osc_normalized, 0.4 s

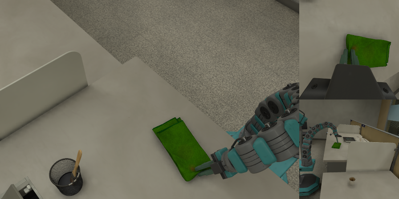R 530 1 869, 25 -44 -86, -20 -89 40, 8. Camera 944 204 1851, -40 -43 -81, -75 66 1

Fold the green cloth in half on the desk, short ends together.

[-0.001, -0.003, 0.009, -0.005, -0.002, 0.001, 0.88]
